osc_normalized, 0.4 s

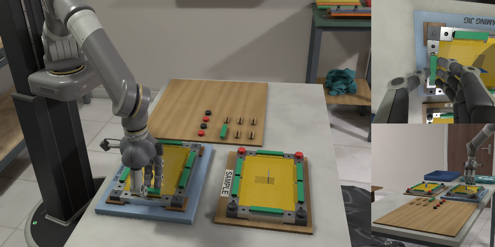R 616 -326 79, -2 7 -100, -28 96 7, 11, tips 0 -18 175, 30 17 178, 0 17 178, -30 16 178. Camera 1164 -1023 782, -43 75 -50, 88 48 -5

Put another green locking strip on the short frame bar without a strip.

[-0.001, -0.004, -0.011, 0.004, -0.009, 0.007, 1.00, 0.000, 0.000, 0.000, 0.000, 0.000, 0.000, 0.000, 0.000, 0.000, 0.000, 0.000, 0.000]
